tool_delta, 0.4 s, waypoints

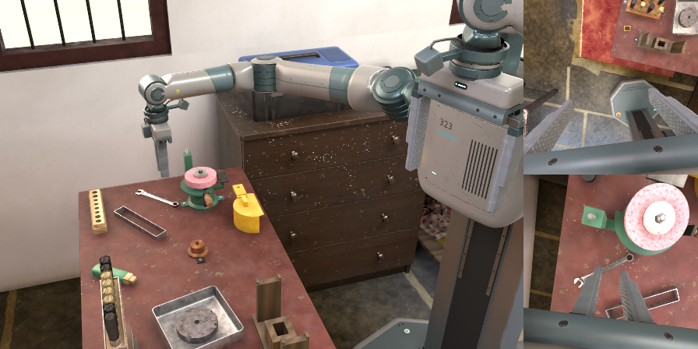R -306 862 1432, 0 100 0, 38 0 -93, 31. L 269 426 672, 0 100 0, -61 0 79, 128. Base. Camera 972, -1 52 85, 100 1 0

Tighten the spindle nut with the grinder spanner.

R465481540500500591500 L500500500500500500500 B500500500
